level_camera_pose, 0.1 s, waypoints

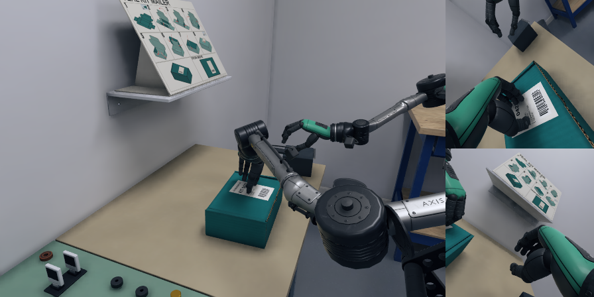R 226 367 975, -67 70 24, -66 -71 24, 24, tips 15 27 124, 21 66 125, 4 66 125, -13 67 122, -27 69 109. L 85 426 797, -15 99 8, -31 2 -95, 33, tips 15 -23 124, 21 -71 126, 4 -72 125, -13 -72 122, -27 -74 109. Base. Camera 521, 0 37 93, 100 -1 0
R556592494433570524434429524024t500500500i500500500m500500500r500500500l500500500 L521607449485599508469502405033t500500500i500500500m500500500r500500500l500500500 B500500500

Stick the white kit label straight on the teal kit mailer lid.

R556592494433570525434429524024t500499500m500501500 L524605448485599507470503405034t500501500i500499500m500500501
